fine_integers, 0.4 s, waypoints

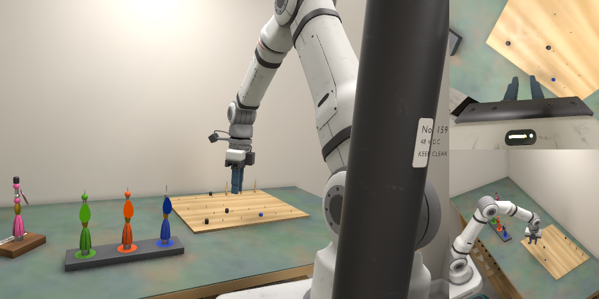R 591 -29 120, 0 0 -100, 75 -66 0, 24. Base. Camera -245 342 376, 92 -36 -15, -35 -93 6
59113,-2920,11983,-28545,-13014,-15,2410,0,0,0

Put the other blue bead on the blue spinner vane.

62717,-13058,6548,-27663,-14910,17,2410,23,6,1
